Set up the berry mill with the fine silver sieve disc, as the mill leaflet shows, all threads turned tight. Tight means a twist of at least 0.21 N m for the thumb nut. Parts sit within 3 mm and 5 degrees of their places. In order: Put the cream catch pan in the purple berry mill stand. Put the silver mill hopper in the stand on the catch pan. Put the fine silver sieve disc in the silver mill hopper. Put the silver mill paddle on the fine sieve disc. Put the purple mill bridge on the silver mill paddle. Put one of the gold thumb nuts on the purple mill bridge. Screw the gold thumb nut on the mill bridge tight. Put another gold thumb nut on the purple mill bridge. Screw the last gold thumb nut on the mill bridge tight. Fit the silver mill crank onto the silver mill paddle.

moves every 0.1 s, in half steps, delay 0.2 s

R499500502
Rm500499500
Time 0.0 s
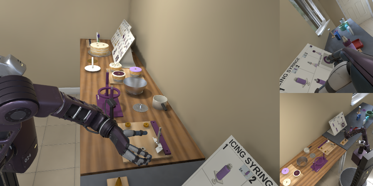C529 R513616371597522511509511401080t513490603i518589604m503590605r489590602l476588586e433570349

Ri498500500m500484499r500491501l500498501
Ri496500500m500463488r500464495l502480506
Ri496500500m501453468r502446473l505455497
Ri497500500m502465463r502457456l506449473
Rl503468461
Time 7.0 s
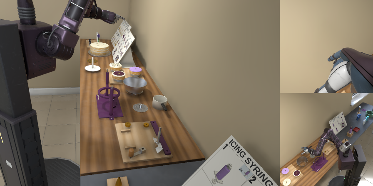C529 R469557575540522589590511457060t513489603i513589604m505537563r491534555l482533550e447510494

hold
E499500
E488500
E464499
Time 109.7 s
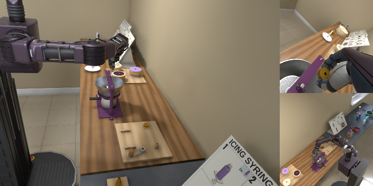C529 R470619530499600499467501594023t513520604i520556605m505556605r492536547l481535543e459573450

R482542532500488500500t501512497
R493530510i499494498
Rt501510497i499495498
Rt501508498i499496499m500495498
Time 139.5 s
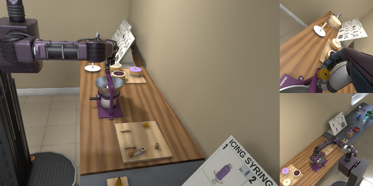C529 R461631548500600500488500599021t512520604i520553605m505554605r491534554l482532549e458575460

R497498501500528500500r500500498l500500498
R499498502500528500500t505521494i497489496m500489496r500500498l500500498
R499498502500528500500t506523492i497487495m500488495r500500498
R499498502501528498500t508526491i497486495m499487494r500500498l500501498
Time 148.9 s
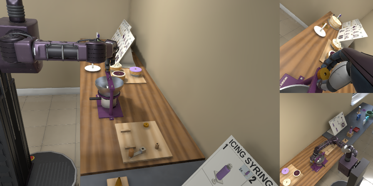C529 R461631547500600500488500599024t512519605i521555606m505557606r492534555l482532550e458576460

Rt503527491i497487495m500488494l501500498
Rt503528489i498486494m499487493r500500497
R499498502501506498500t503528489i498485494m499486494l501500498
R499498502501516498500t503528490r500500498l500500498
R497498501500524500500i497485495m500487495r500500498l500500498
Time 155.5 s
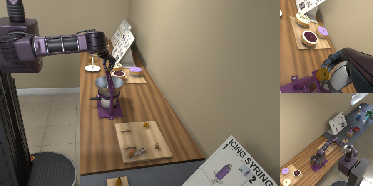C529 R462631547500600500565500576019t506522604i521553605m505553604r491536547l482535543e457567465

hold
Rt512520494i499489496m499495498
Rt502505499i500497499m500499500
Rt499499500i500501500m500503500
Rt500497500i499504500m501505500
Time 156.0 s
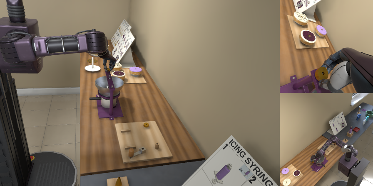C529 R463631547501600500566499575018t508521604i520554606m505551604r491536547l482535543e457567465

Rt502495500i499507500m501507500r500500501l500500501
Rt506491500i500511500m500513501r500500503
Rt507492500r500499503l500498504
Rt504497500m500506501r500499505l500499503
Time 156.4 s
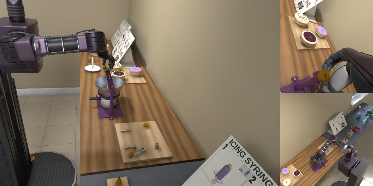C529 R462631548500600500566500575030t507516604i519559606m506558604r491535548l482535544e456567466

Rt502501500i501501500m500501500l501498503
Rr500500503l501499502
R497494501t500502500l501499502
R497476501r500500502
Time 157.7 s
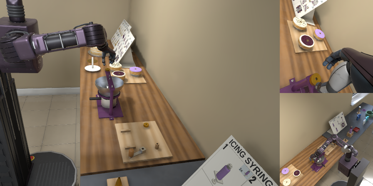C529 R462621548500600500566500575040t512513604i520566606m506566605r491534555l482533550e456560465

hold
R498500499
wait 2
R498512499500476500500
R497524497500452500500
R497530497500438500500
R496530499500430500500t500501500i500499500
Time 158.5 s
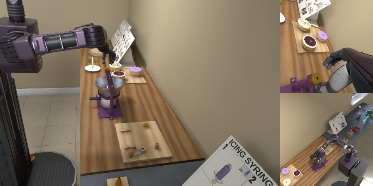C529 R462623548500600500556500583040t512513604i520566606m506566605r491533556l482533550e456561464

R497526501501432498500
R497522501501436498500i500499500
R498516499501450498500m500499500
R498512499500464500500t500505500i500494499m500495500
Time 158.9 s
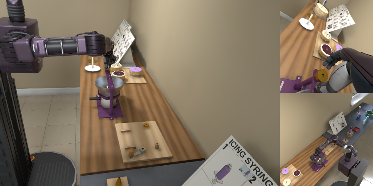C529 R461628547500600500516500599039t513513604i520565606m506566605r491533556l482533550e458568460

R497504501500482500500
Ri500495500m500495500
Rt500504500i500496500m500495500
Rt500504500i500496500m500496500
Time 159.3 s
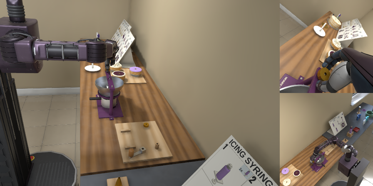C529 R461631547500600500488500599030t513517604i520560605m506561605r491533556l482533550e458575460

Ri500495500m500495500
Rt500499500i500496500m500495500
Ri500498500m500501500
Rt501511498i499497499m500496498r500500499l500500499
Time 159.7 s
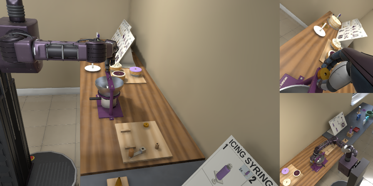C529 R461631547500600500488500599024t513519605i520556605m506557605r491533556l482533550e458575460

Rt502523493i498492497m499492496r500500497l500500498
R498500499t503530489i498488496m499487495l501500498
R497500501500510500500t502527490l501501498
R499500502500522500500t502527490i498487496m500486495r500500498l501501498e499476502
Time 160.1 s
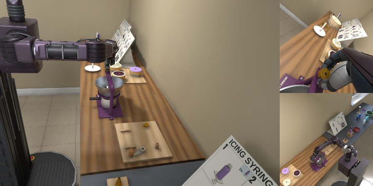C529 R461631547500600500488500599021t513521604i520555605m505556605r491533554l482533549e458575460

R499500504500528500500r500500498
R499500504500528500500t504527490m499486494r500500498l500500498
R501500503500528500500
R501500503501528498500t507528490i499489496r500500498l500500498
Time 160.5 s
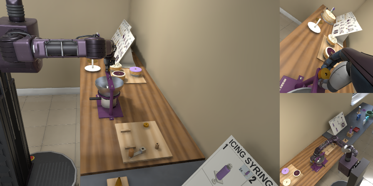C529 R461631547500600500504500600021t510522604i520553605m506556605r491533552l482534546e458571460

R501500503501528498500
R501500503500530500500t509527490i498489496r500501498l500501498e496484511
R501500504498530499500
R501500504498528499500t511527489r500501498
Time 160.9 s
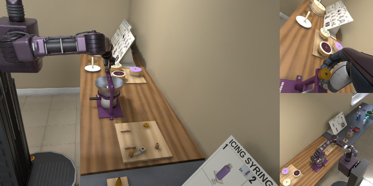C529 R461631547500600501524499597019t507522604i521552605m505556605r492533550l482534544e458567460

R503500503500528500500t513527489
R503500503500530500500
R503500503500530500500t515528489r500501499
R503500503500530500500
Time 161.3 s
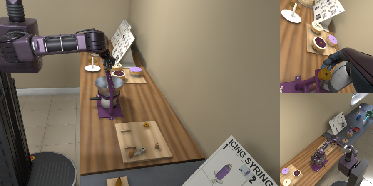C529 R461631548500600500541500591019t505522603i521552604m505556605r492534548l482535543e457566462

R501500503498530499500t518528489
R496498505498528499500i497487495m500489496r500501500
R496498507500518500500e496494513
Rt518528489i496486495m500490496
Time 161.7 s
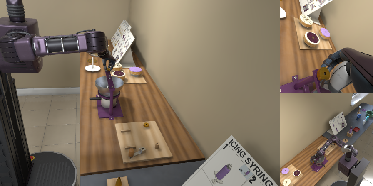C529 R462631547500600500561500579019t506522603i521554605m505554604r492535547l482535543e457566464

hold
Rt519529489
Rt513523492i498489496m499493497
R489500509t504508499i500496499m500499500
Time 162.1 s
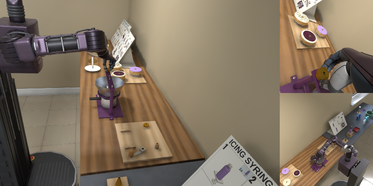C529 R463631547500600500566500576019t508522604i519554605m505552604r492536547l482535543e456566466

Rt498499500i501501500m500503501
Rt499497500i501503500m501505501
Rt500496499i501505500m501506500
Rt505493500i500509500m500510500r500500501l500500501
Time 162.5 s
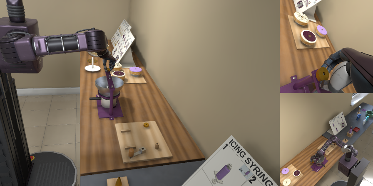C529 R462631547500600500566500575022t505520604i520555605m505554604r492536547l482535543e456566466

Rt507494500i500506500m500509500r500498505l500498505
Rt506497501i500504500m500505501r500499504l500499503
R498498499500494500500t503501500
R497500497498458499500t501502500r500499503l500500501
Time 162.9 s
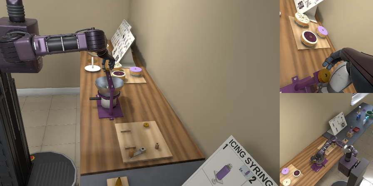C529 R461631548500600500566500576037t509513604i520563605m505563605r492535549l482534545e456566466

R495502494498420499500e504490472
R497500495500412500500r500499503
R500496500502422501500l500500501
R501496503503426499500t498502501i500498501m500497500l501499503e509564484
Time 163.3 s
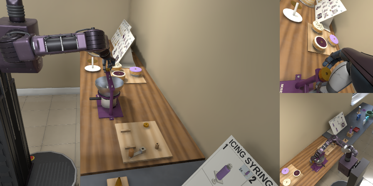C529 R461632547500600499532501595038t514514604i520564605m506564605r492534554l481533547e457565463

R501498503503448499500t495505500i500495500m500495500r500500501
R500502500501476503500m500495500
Rt499505500i500494500m500495500
Ri500495500m500495500
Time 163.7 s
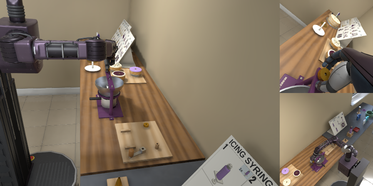C529 R461631547501600500489500599032t513516604i520561605m506561605r492533555l482532550e458573460

Rt500504500i500495500m500495500
R497500501t500505500i500494500m500499500
Rt500502500i500498500m500498499
Rt501512497i499495498m499493497r500501499l500501499
Rt502523493i498490496m499488495r500500497l500500498
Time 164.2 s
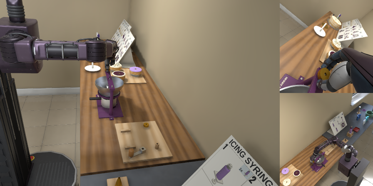C529 R461631547500600500488500599024t512519605i520555606m506557606r492533556l482532550e458575460

Rt503529489i498486495m499485494
R497500501501508498500t503526490i498487495m500486494l501500498
R497500501501520498500t502520494i498490497m500489496r500500498l501501498
R499500502500526500500r500500498
R499500502500528500500m499488496r500500498l500500498
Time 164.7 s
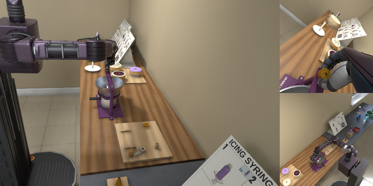C529 R461631547501600500492500600020t512521604i520553605m505556605r492533553l483533548e458574460

R499500502500528500500t505524492i498490497m499487495r500500498l500500498
R499500502500528500500t506527490i498489496m499485494r500500498
R501500503500528500500t508528489i498488496m499484493r500500498l500500498
R501500503500528500500r500501498
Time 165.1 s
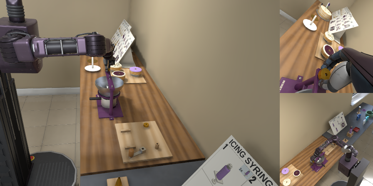C529 R461631547501600500513500599021t509521604i520552605m505556606r492533550l482533545e458569460

R501500503500530500500t510528489l500501499
R501500503500530500500l500501499
R501500503498530499500t513528489r499501499
R501500503498530499500
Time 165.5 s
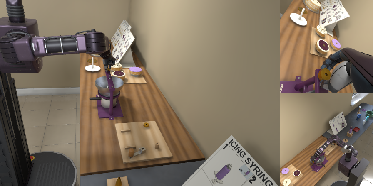C529 R461631548501600501533499594019t506522604i521552605m506556605r492534548l482534544e457567461

R503500503500530500500
R503500503500530500500t516529489r500501499l500501499
R504500501498530499500t518529489
R504500501498530499500
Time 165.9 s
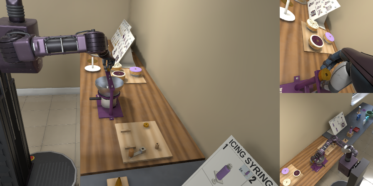C529 R461631548501600501552499586019t504521603i521551605m506556605r491535547l482534543e457567463

R507500498500522500500t504527489i498489496m499481492r500501500
Rt493512495m499484494
Ri498490496
R499498489498502499500t493508497i498490496m498486494
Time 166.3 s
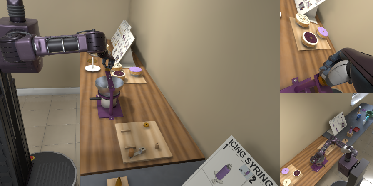C529 R461631549501600500565499576000t523542598i519547604m506551604r492536547l482535542e457568466

Rt493509496i498489496
Rt494509496
Rt493504499i499493497m498490495r500499501l500500501
Rt492489504i500506501m499501499l501498502
Rt490474506i502517501m499512500r500497505l501498506
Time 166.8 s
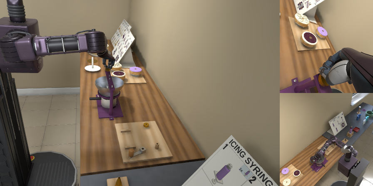C529 R461631550501600501566499576000t523542599i519546604m507550605r492536547l482535542e456568466

Rt489470506i501518501m500515500r500499505l501498506
Rt487464505m499514500r500499504
Rt485461504m500506500l500500502
Rt483458503r500500502l500500501
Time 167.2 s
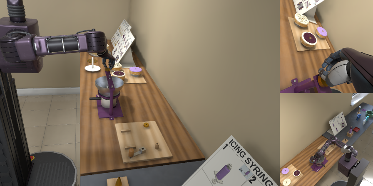C529 R462631550501600501566499575011t523539599i520562605m506562605r492534552l482533548e456567466

Rt482458501l500500501
Rt493488499r500500502
Rt503510501
Rt506517502r500500501
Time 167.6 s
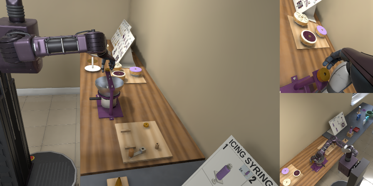C529 R462631547501600500566499575053t508499603i520565605m506566605r492534554l482533550e456568465

Rt505514501
hold
hold
hold
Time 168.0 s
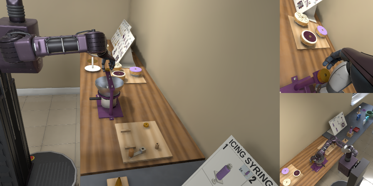C529 R462631548501600500566500575043t511510604i520565605m506566605r492534555l482533550e457568466

hold
R497486501
R497468501e497472497
R497456501
R496454501
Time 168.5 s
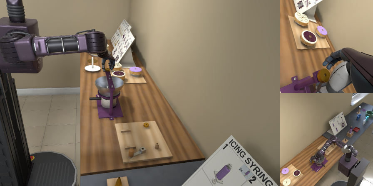C529 R462630548500600500566500575040t512513604i520565605m506566605r492534555l482533550e456567466

R498466499
hold
hold
R497500501
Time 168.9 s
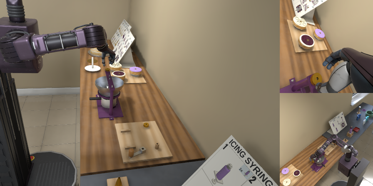C529 R461621548501600500566500575040t512513604i520565605m506566605r492534555l482533550e456561465

Rt501499500i500502500m500501500
R505488491504504495500
R515472478509510486500
R524462461513514479500
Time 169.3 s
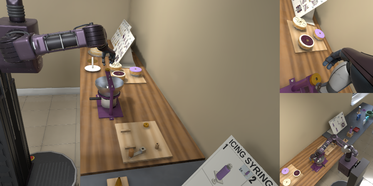C529 R462621548501600500566499575041t512512604i520566605m506566605r492534555l482533550e456561465

R532462451515518473500
R537468447516518474500
R540476445518518474500e503500442
R541484441520518475500e503512442
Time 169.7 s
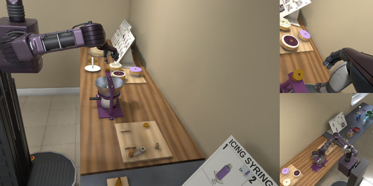C529 R469613539518598509572480566042t513512604i520567605m506567605r492534555l482533550e456558456

R542490440520518475500e502520440
R544498440520518475500
R544504440522518475500
R545508441522518475500
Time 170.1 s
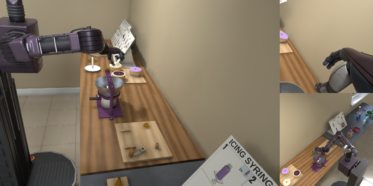C529 R477610528535592519575460553042t513512604i520567605m506567605r492534555l482533550e457560443

R548512439524518476500e494552444
R549518436525516480500e489548442
R553524430523518486500e485548441
R558532428521520494500
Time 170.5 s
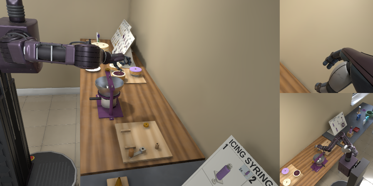C529 R488611515554580528572439535042t513512604i520567605m506567605r492534555l482533550e456570430

R560540427518520503500
R557544432512518514500e483518461
R552546439506518523500e489500476
R546544447500518527500
